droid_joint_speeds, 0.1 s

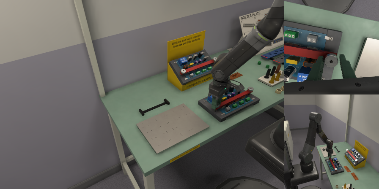R joints -30 30 118 0 32 -166, 373 103 57, 0 0 -100, -27 96 0, 34. Torso joints 506. Base. Camera -99 714 693, 72 -33 -61, -48 -88 -8

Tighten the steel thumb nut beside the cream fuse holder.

[0.00, 0.00, 0.00, 0.00, 0.00, 0.00, 1.00, 0.000, 0.000, 0.000, 0.00]
